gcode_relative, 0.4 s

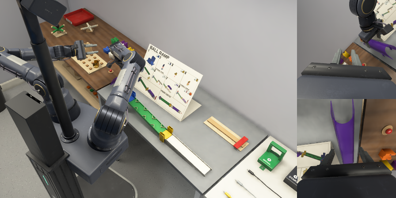R 578 158 877, 25 -6 -97, 23 97 0, 78. L 497 330 1040, 88 -43 -20, -43 -54 -72, 30. Base. Camera -453 -795 2015, 57 43 -70, 60 -80 -1

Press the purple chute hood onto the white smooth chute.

T1 G91 G1 X3.1 Y-0.1 Z-33.0
